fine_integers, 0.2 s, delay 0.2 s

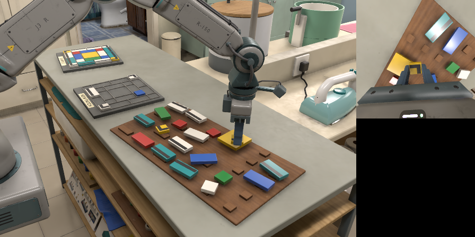R 654 -143 63, 0 0 -100, -62 -78 0, 31. Base. Camera 158 -732 561, 41 76 -51, 88 -48 0
65426,-14261,6298,-29650,10371,12,3138,0,0,0

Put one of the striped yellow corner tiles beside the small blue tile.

64108,-3861,6903,-30484,7676,6,2141,-20,0,0
